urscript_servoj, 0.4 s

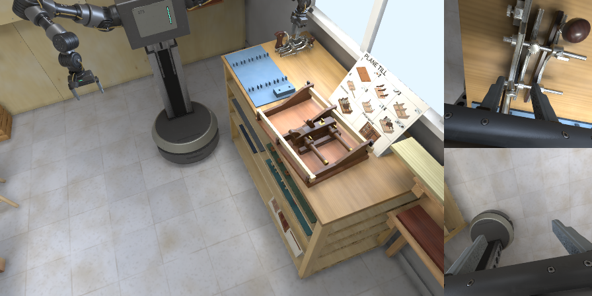R joints -28 133 17 121 -54 22 145, 419 -437 214, 0 0 -100, 0 -100 0, 110. L joints -35 118 -48 68 1 53 -160, 265 793 101, 0 -16 -99, 100 1 0, 44. Torso joints 763. Base. Camera 1771 -100 1216, -60 13 -79, 33 94 -9
servoj([-0.4951, 2.3249, 0.2897, 2.1087, -0.9450, 0.3875, 2.5377]) # right
rq_move(0) # right
servoj([-0.6190, 2.0640, -0.8380, 1.1939, 0.0091, 0.9297, -2.7939]) # left
rq_move(153) # left
set_torso([0.763])
set_base([0.000, 0.000, 0.0000])

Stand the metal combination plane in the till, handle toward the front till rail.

servoj([-0.4949, 2.3240, 0.2888, 2.1077, -0.9452, 0.3879, 2.5359]) # right
servoj([-0.8101, 2.0024, -0.7005, 1.1820, 0.0631, 0.8360, -2.7581]) # left
set_base([0.000, 0.000, 0.0003])
